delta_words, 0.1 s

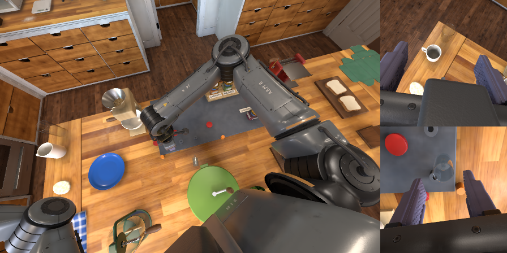R -104 652 159, 0 100 0, 42 0 -91, 52. L -698 267 51, -45 70 55, 77 0 64, 94. Base. Head -39 69. Camera 1689, 0 93 36, 100 0 0

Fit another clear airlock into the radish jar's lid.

R down 4 L right 0 B500500500
